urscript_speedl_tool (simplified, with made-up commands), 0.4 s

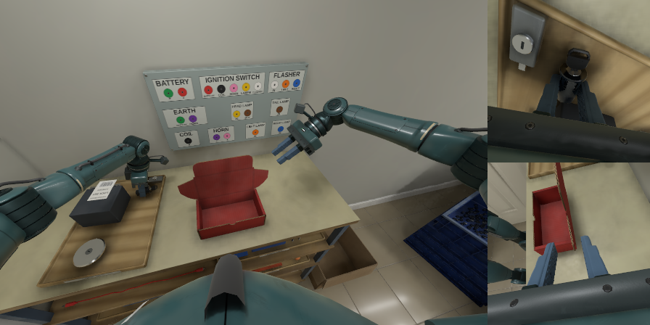R 113 345 421, -74 64 -18, -24 0 97, 34. L -402 526 425, -24 97 -10, 38 0 -92, 25. Base. Camera 553, 0 66 75, 100 0 0

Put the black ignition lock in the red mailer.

right: speedl(in_tool([0.000, 0.000, 0.000, 0.00, 0.00, 0.00]), a=5)
right: rq_move(175)
left: speedl(in_tool([-0.041, 0.013, -0.162, 0.01, 0.00, 0.03]), a=5)
left: rq_move(221)
set_base([0.000, 0.000, 0.000])
